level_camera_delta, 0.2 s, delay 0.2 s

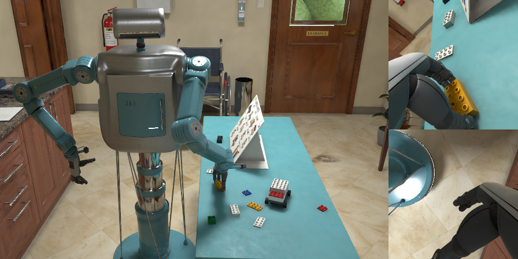R -522 941 1643, 44 55 71, -35 83 -43, 96, tips 15 -12 123, 21 106 124, 4 106 125. L 118 969 1559, 0 100 0, 26 0 -97, 61, tips 15 -8 124, 21 -84 125, 4 -84 126. Base. Camera 1707, 0 40 92, 100 0 0

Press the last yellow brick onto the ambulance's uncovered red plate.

R500500500t500500500i500500500m500500500 L502477497500500500482t503461492i500524497m500512498 B500500500
